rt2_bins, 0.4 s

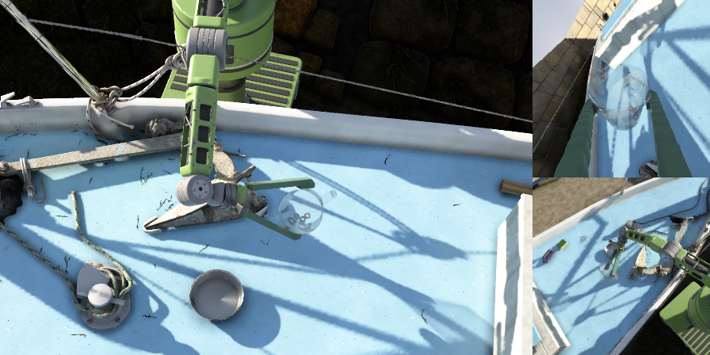R 748 403 205, -31 84 -45, 79 -5 -61, 122. Camera 1634 431 1747, -53 -8 -85, -22 97 5

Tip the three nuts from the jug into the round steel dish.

0 161 118 134 119 158 80 73
